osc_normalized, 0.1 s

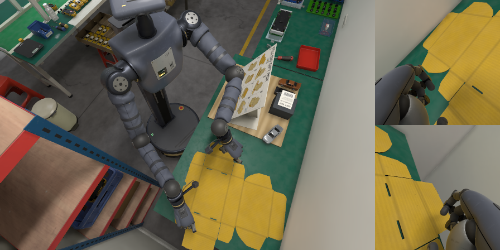R 663 -415 842, 21 -14 -97, 91 -34 25, 31, tips 15 15 108, 16 78 109, 6 43 75, -10 40 66, -21 39 60. L 607 -64 922, -4 -3 -100, -99 -11 5, 31, tips 15 -15 108, 16 -78 108, 6 -43 75, -10 -40 66, -21 -39 60. Base. Camera 648 -331 1815, -32 26 -91, 72 70 -6

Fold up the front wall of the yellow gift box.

[0.032, -0.043, -0.002, 0.014, 0.017, 0.011, 0.47, -0.002, -0.026, -0.003, -0.005, 0.026, 0.016, 0.000, 0.000, 0.011, 0.000, 0.000, 0.006, 0.000, -0.006, 0.013, 0.003, 0.032, -0.059, -0.004, 0.014, 0.035, 0.46, -0.002, 0.021, -0.003, -0.005, -0.031, 0.013, 0.000, 0.000, 0.011, 0.000, 0.006, 0.006, 0.000, 0.000, 0.013, 0.000, 0.000, 0.000]
